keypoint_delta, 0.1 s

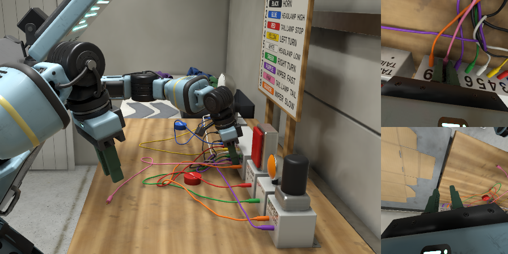R -134 296 672, 22 96 16, -56 0 83, 26. L 155 474 1185, 30 95 2, -7 0 100, 11. Base. Camera 519, 1 30 96, 100 -3 0

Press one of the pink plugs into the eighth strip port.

R503501500500500500500500500 L501502501508498489506498509 B500500500
